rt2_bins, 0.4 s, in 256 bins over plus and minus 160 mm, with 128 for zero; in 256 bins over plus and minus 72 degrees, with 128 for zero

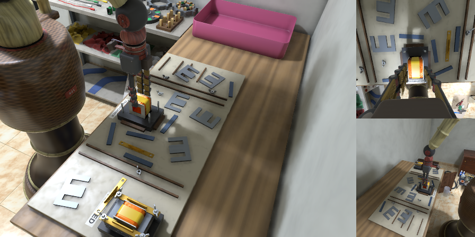R 509 6 112, 0 1 -100, 0 -100 -1, 47. Base. Camera 875 -547 692, -26 64 -72, 91 41 4

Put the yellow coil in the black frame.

0 127 128 125 128 128 128 177 128 128 128
